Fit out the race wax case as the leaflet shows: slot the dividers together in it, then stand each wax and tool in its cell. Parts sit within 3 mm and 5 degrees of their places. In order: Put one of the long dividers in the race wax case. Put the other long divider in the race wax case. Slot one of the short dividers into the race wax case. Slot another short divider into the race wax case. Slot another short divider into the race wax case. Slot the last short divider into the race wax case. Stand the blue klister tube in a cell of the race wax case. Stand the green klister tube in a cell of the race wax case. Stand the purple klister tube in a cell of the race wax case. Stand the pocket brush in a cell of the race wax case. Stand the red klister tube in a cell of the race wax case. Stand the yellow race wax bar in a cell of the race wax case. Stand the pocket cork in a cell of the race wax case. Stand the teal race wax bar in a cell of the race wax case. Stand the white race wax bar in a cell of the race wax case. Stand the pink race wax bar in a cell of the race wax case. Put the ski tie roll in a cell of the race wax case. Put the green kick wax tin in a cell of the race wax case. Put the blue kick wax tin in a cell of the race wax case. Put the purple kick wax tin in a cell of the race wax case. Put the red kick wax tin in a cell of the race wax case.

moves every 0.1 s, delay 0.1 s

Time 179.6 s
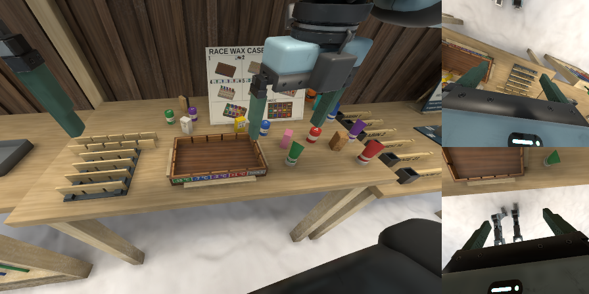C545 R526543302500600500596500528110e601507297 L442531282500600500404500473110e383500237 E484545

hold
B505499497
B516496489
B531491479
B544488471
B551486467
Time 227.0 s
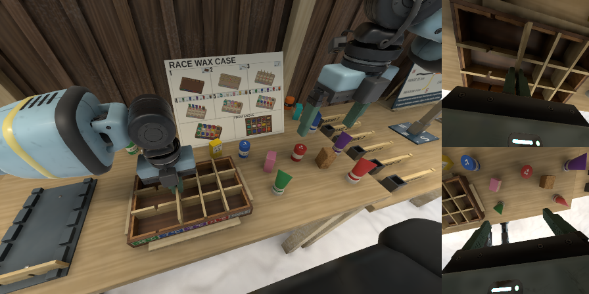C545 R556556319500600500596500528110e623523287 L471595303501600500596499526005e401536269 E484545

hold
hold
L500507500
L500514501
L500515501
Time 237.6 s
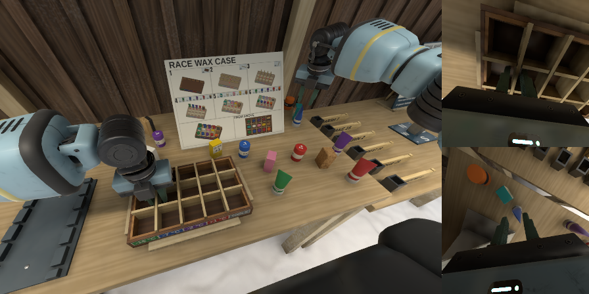C545 R580579391512598517583500444030e595530308 L457602299501600501596499526022e389540262 E484545

R500508500500479500500
R501510500500475501500
R501510500501477501500
R500514500501486500500
R500517500500495500500
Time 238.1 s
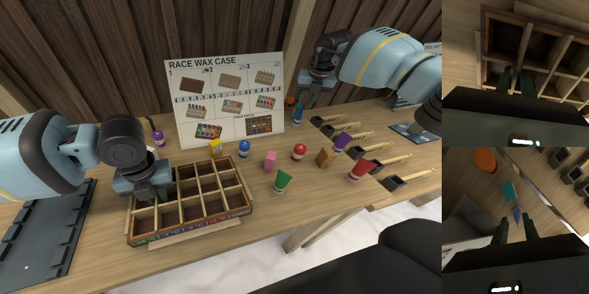C545 R580583391505598520597500474030e600533306 L457602299501600501596499526022e389540262 E484545

R499515500
R500510500500500500479
R500505500
hold
hold
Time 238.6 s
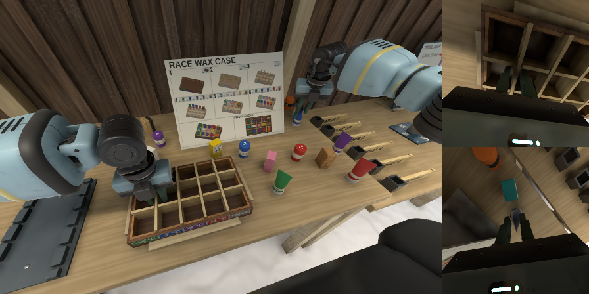C545 R580589391504598521598500479013e601535306 L457602299501600501596499526022e389540262 E484545

hold
R500500500500500500497
R500500500500500500497
R500500500500500500505
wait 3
R500494500 L500489500
R500486500500501500500 L497478499
R499472499500502500500e497485499 L485470497e489481489
R495461496500504500508e496478499 L471469493
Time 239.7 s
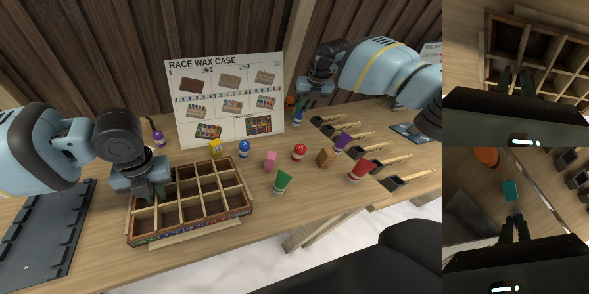C545 R580585391505598520597500477010e600532306 L456596299501600500596499526022e387536259 E484545

R482455489500508500500e497479497 L456471490
R468458480500511500500e497480498 L446477488
R457470473500512500500e498482497 L441481487
R450485469500513500500 L441483487
R448495467499513500500 L442483488
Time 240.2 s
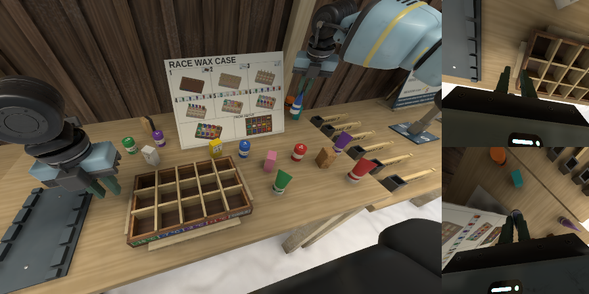C545 R567566383508598520593500463010e599523304 L432583294501600501596499526022e373531243 E484545

R447499467499513500500 L444484489
R446500467500513500500 L452486490
R446500466500513501500e478490506 L461489492e490498475
R446500466499514501500 L472492494e494498482
R446500466499514500500 L481495496e497500490
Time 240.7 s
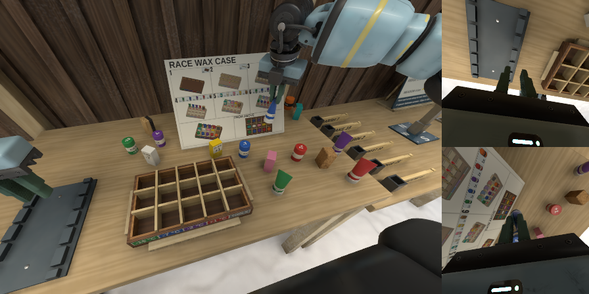C545 R539565364512598518581500441010e592519306 L405575288500600501596499526022e364532223 E484545

R446499467500513500500 L490497499e499500496
R446499467500513501500 Le500498499
R447500466500513501500
R447500466500513500500
R446501466500513500500
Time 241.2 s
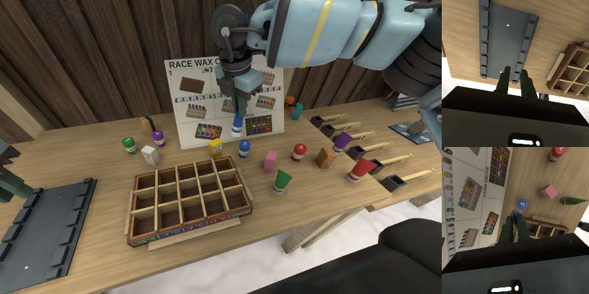C545 R509565346516598514564500423010e572514310 L399573287500600501596500526022e363532220 E484545

R445499466500513500500
R446499466500513500500
R447500466500513501500
R448503467500513501500e450499487
R450506468500512500500e451501484
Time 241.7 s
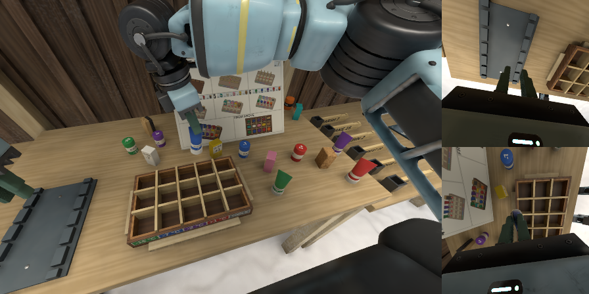C545 R480565327519598509543500410010e545513307 L399573287500600500596500526022e363532220 E484545

R458512473500510500500
R469517480500507501500
R483520490500504501500
R493518497
R499511500
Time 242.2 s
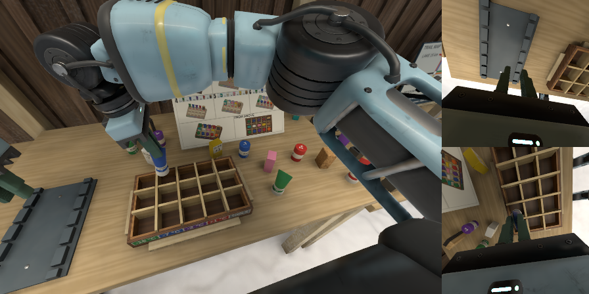C545 R460572314520598506528500404010e526517301 L399573287500600500596500527022e363532220 E484545

hold
hold
hold
hold
R501507501499500500500
R502516502498499499500
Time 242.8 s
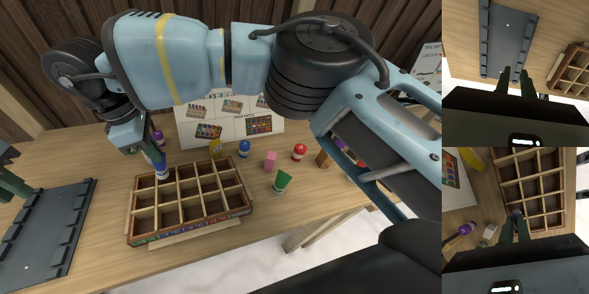C545 R460575314520598506527500404010e525518302 L399573287500600500596500526022e363532220 E484545

R502523501
R501525500
R500521500
R500515500
R500509500
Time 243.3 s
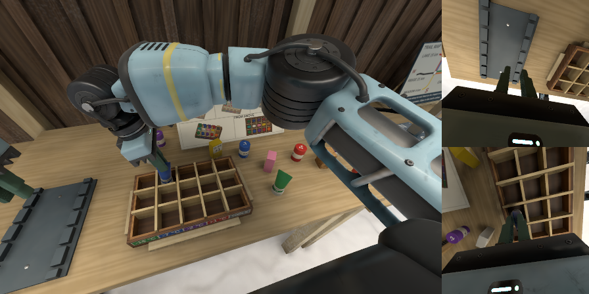C545 R461586314521598504528498404010e525524303 L399573287500600500596500527022e363532220 E484545

R501508500500500500512
hold
hold
hold
hold
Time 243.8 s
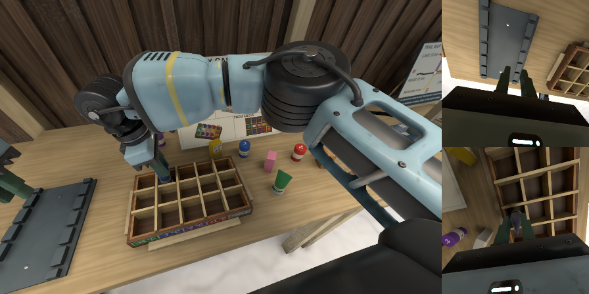C545 R461588314520598504528498404023e525526304 L399573287500600500596500527022e363532220 E484545

hold
hold
R496499499501499500500
R494498498502497501500
R495497499
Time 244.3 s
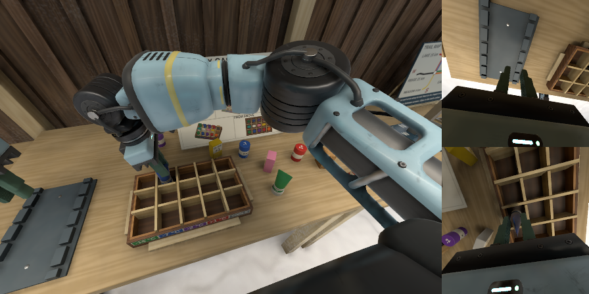C545 R460588314520598505529499404023e524525303 L399573287500600500596500527022e363532220 E484545

R498497500
hold
hold
R500500499500500500488
hold
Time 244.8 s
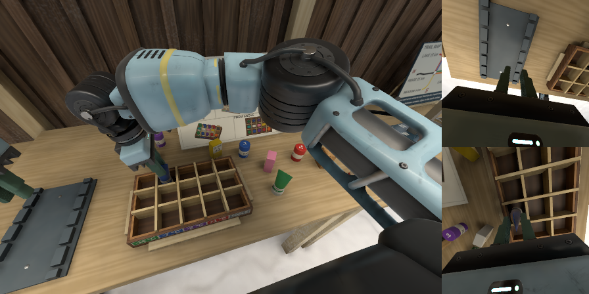C545 R459587314520598506531500405023e524525303 L399573287500600500596500526022e363532220 E484545

hold
R500500501500500500497
hold
hold
hold
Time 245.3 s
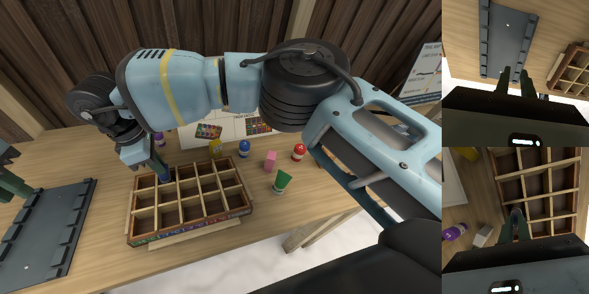C545 R459587314520598506531500405012e524525303 L399573287500600500596500527022e363532220 E484545

hold
R500499499
R501498500
R503499500500502500500
R505501501500503500500
R504503501
R502504500500501500511
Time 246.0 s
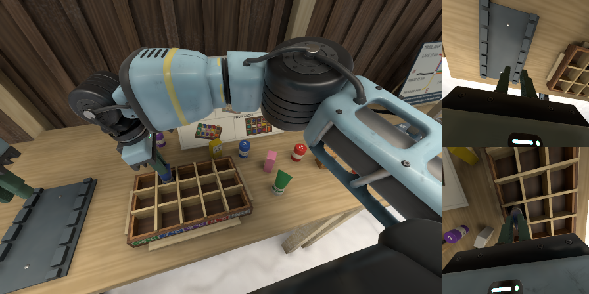C545 R460587314520598506528500404012e525524304 L399573287500600500596500526022e363532220 E484545

R500504499
hold
hold
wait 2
R500489500
R503479501
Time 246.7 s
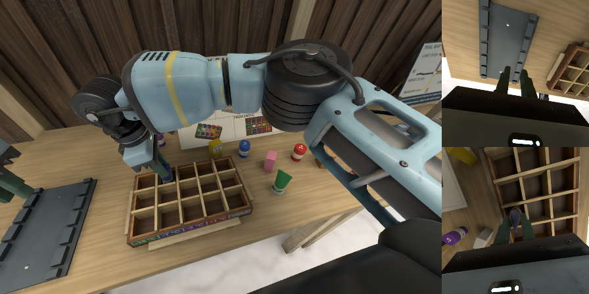C545 R460588314520598506528500404023e526525304 L399573287500600500596500527022e363532220 E484545

R515474503
R529476505500500502500e532481509
R543483508499500503500e549483513
R553490510498500503500
R557495510499500503500
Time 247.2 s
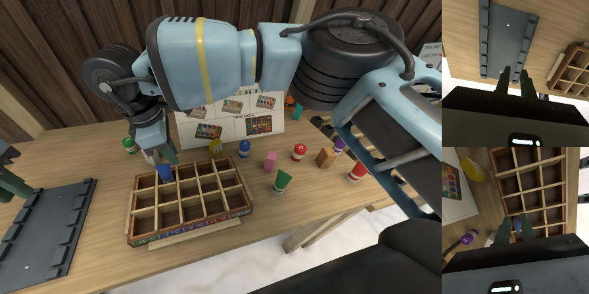C545 R475576317517598505528500404023e546516309 L399573287500600501596500527022e363532220 E484545

R557497510499500503500
R557498510498500503500
R558498510498500503500e562502497
R558498510499500503500e561503492
R557497510499500503500e559505488
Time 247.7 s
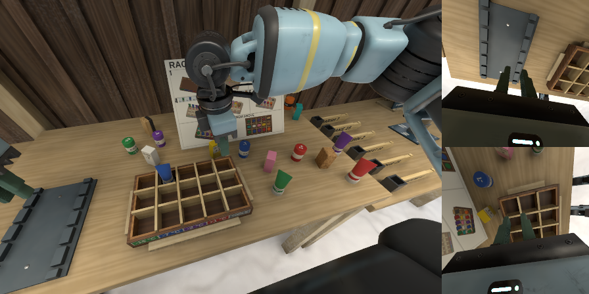C545 R506574322510599503528500404023e580517309 L399573287500600500596500526022e363532220 E484545

R557497511499500503500e557507484
R557498510499500503500e553510481
R555498509499500503500e550512478
R552498509499500503500e543511477
R545498508499500502500e536509478
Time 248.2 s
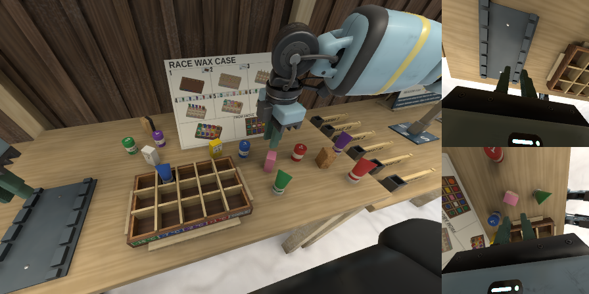C545 R534573327504600502528501404023e605521301 L399573287500600500596500526022e363532220 E484545

R537499506499500501500
R526499505499500501500
R517499504
R509500502
hold
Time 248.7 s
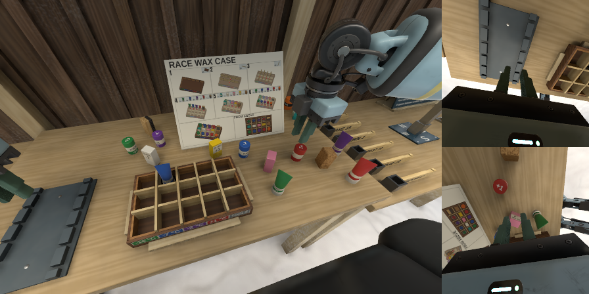C545 R552573330500600500528500404023e619526292 L399573287500600500596500527022e363532220 E484545

hold
hold
B500498500
B502493500
B506486500
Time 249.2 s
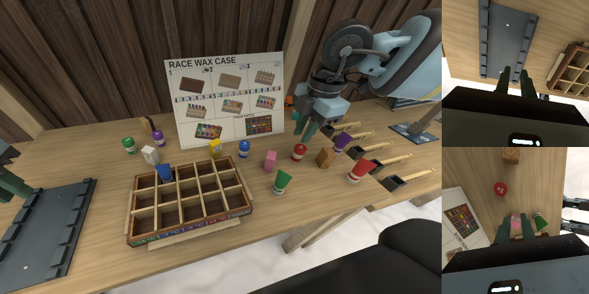C545 R553573331501600500528500404023e619526292 L399573287500600501596500526022e363532220 E484545

B509479500
B511473500
B513470500
B514468500
B513467500
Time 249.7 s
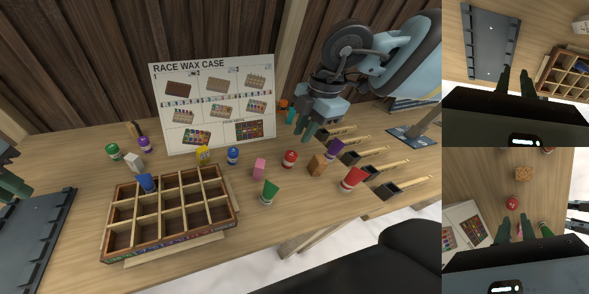C545 R553573331501600500528500404023e618526292 L399573287500600501596500527022e363532220 E484545

B512469500
B511473499
B510478499
B507484500
B504491501
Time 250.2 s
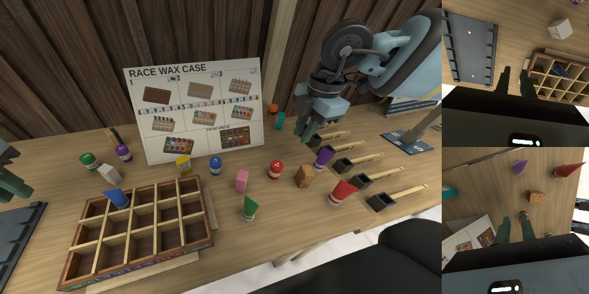C545 R553573330501600500528500404023e617526291 L399573287500600500596500527022e362532219 E484545

hold
hold
hold
hold
L501500500
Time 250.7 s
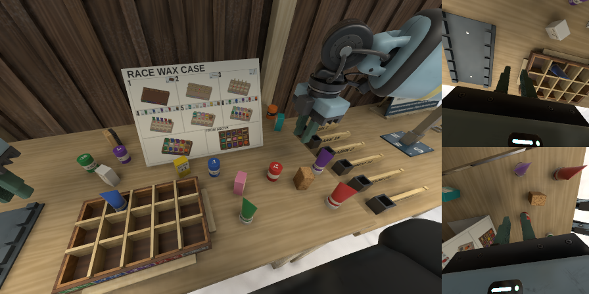C545 R553573330501600500528500404023e619526292 L399573287500600500596500526022e363532220 E484545

hold
hold
E501500
E515502
E539505
E559508
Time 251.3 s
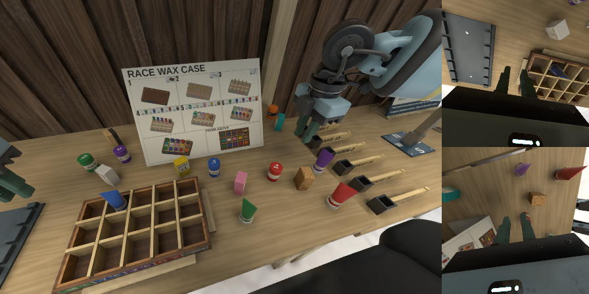C545 R554573330501600500527500404023e619526290 L400573288500600500597500525022e363532222 E485545

E560508
E541506
hold
hold
hold
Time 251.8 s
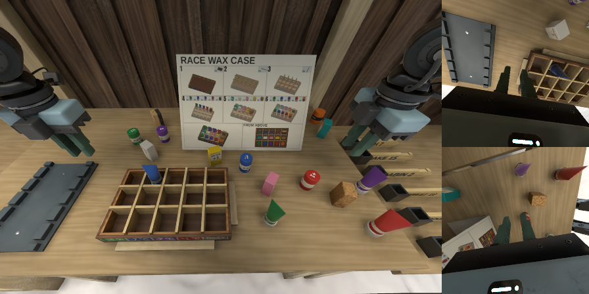C547 R577572313501600500502500400023e631525259 L418572311500600500600500501022e365531256 E499547

hold
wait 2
L514500496500498500509
L530500492500495500500
L546501489500493500500
L556501486500492500500e525490529
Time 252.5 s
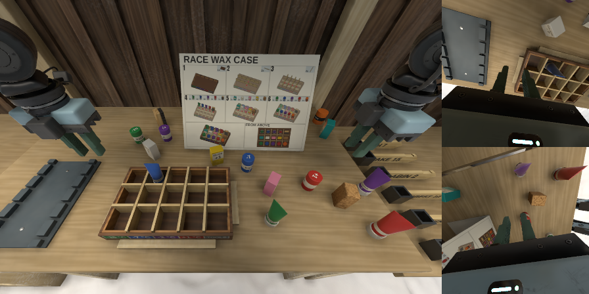C547 R578572313501600500502500400023e631525258 L427572310500600501600500505031e369530263 E500547

L561501484500491501500e530486532
L561500484500490500500
L561500485500490500500
L562501484500491500500e545488532
L562501484500491500500
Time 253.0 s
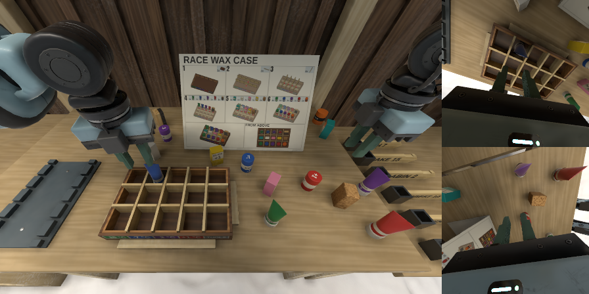C547 R578572313501600500502500400023e631525258 L461573301499600501598500522031e390523281 E500547

L561500484500490499500
L561500485500490499500e554491522
L562501485500491500500e557490518
L562501484500491500500e560490513
L561501484500491499500e560492508
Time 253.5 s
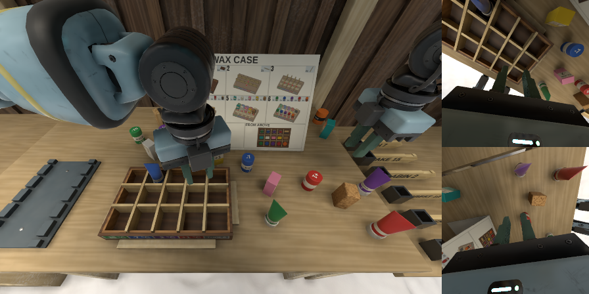C547 R578572313501600500502500400023e631525258 L491573293499600500593500537031e414519291 E500547

L560501485500491499500
L558503486500491499500
L550505487500492500500
L540507490500494500500e540501495
L526510494500496499500e526502496
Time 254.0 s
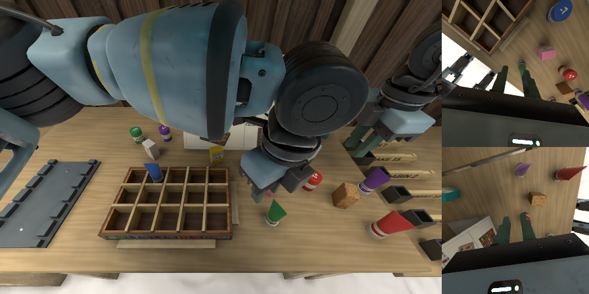C547 R578572313501600500502500400023e631525258 L523575285499600500585501552031e446517293 E500547

L514512497
L505508499
hold
hold
hold
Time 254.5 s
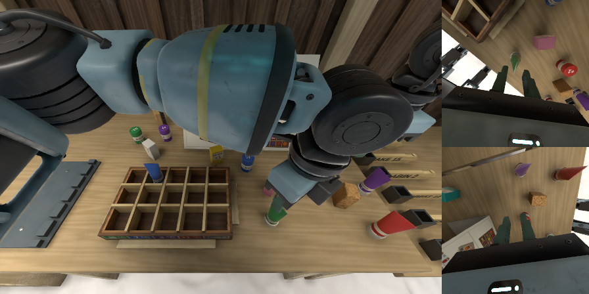C547 R578572313501600500502500400023e631525258 L531579283500600500584500555031e454518292 E500547

L500500500
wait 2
L500508500501500500500
L500517500
L501521500
L500520501
L500516501
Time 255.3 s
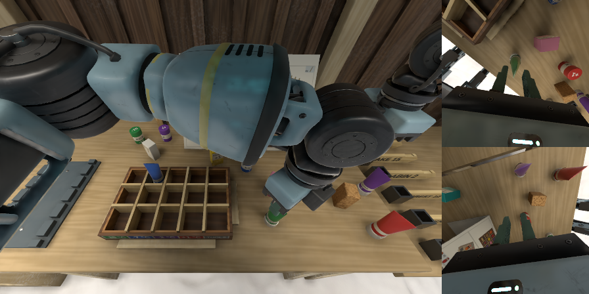C547 R578572313501600500502500400023e631525258 L531584283500600500584500555031e454522293 E500547

L500511500
L500505500
L500502500
hold
L500500500500501501479
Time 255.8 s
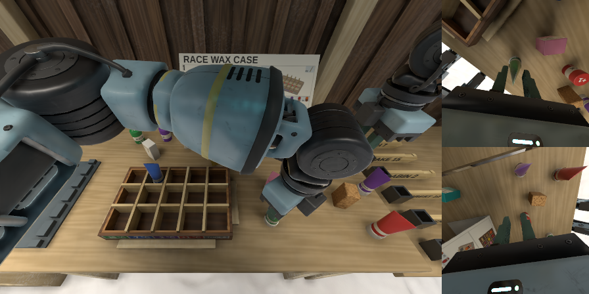C547 R578572313501600500502500400023e631525258 L531590283500600500584500555031e454524293 E500547

hold
L500500500500500500500
L500500500
hold
hold
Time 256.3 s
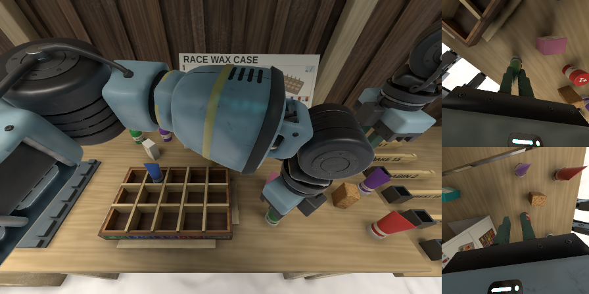C547 R578572313501600500502500400023e631525258 L531590283500600500584500554013e455524293 E500547

R507501498500512500508 L500494500500500500496
R514501496500524500500 L499486500e499490498
R517501494500529500500 L496474501500498500500e495483497
R517501494500529500500 L489465502500495500500e487479497
R517501495500529500500 L471466508500490500500
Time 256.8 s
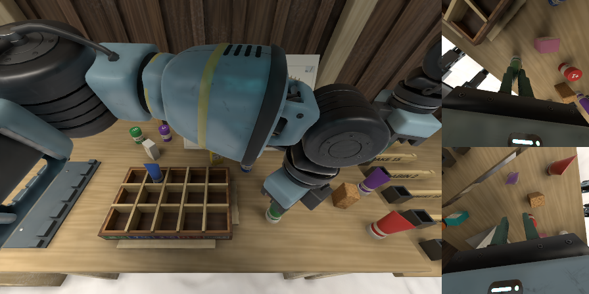C547 R584572311501600500468500405031e633526255 L529582284500600501583500556013e453521292 E500547

R516501495501529500500 L453472513500485500500
R516502495500529500500 L443478516500482500500e443487499
R516502494500529500500 L441483517500482500500e441489495
R517502494500529500500 L441485517499482501500e441494492
R517503495500529500500 L441486517499482501500e443496488
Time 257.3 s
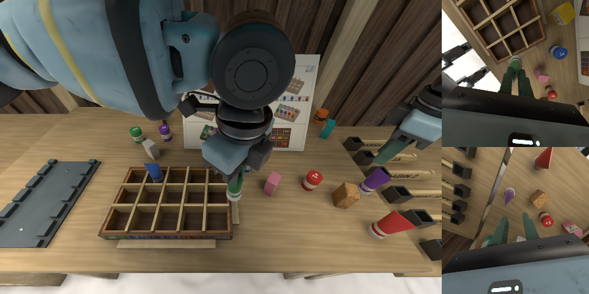C547 R593573308500600500423500436031e637529247 L503568291500600501563499578013e428512291 E500547

R516506496500529500500 L441486517500482500500e445498484
R514508496501527500500 L441486516500482500500e447498480
R510510496500517500500 L441486516500482500500e450500477
R506511498 L441486517500482501500e453502475
R502508499 L441487517500482501500e458504474
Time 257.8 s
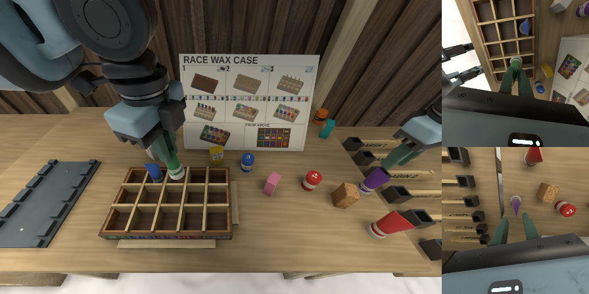C547 R600578306500600500403500475031e640532241 L467560302500600500529500596013e393512279 E500547

L442491517500482500500e462507474
L446504516500482500500e467512477
L453517514500484501500e471516480
L471530509500490501500e482517489
L490535504e492516498
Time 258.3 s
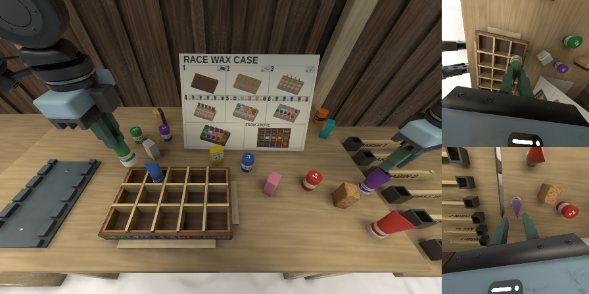C547 R600579306500600500403500474031e641532241 L442563309500600500501500600013e378517268 E500547

L499530501e496513501
L501521500e498508501
R500500500 L500511500
hold
hold
